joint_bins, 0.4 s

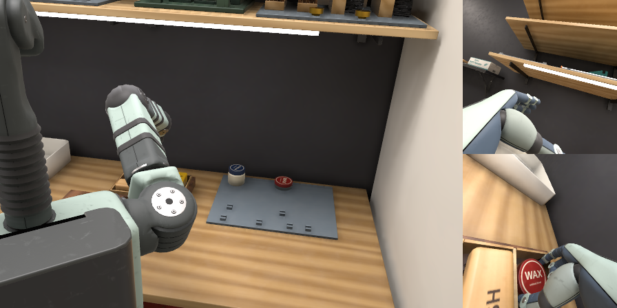R joints 118 3 -37 76 -40 -2 1, 629 -345 831, 0 0 -100, 99 10 0, 37, tips 13 6 104, 13 74 105, 6 37 53, -8 35 47. L joints 143 63 41 111 -17 -3 -4, 541 140 1187, 17 -97 -14, -91 -10 -41, 81, tips 13 10 103, 18 -89 104, 3 -89 105, -11 -90 102. Torso joints 627. Base. Camera -529 33 1496, 76 -48 -43, -52 -86 4

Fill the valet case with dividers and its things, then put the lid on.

133 127 127 130 126 125 128 136 128 125 128 128 131 128 128 128 132 128 127 131 128 128 128 128 128 128 128 255 128 128 128 128 128 128 128 128 128 128 128 128 128 128 128 128
